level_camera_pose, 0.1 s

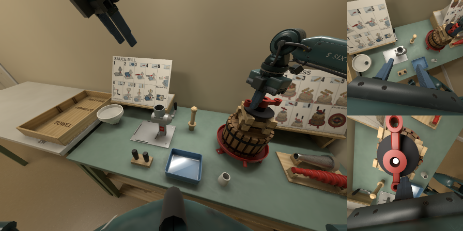R 313 255 373, 0 100 -1, 33 -1 -94, 0. L -137 42 388, 35 87 35, 70 1 -71, 60. Base. Head 0 40. Camera 564, 0 64 77, 100 0 0
R578564343500600499533499406000 L466510347535587535570501429060 B500500500 E500500

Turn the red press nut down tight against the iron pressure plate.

R579564356500600500533500406000 E499500
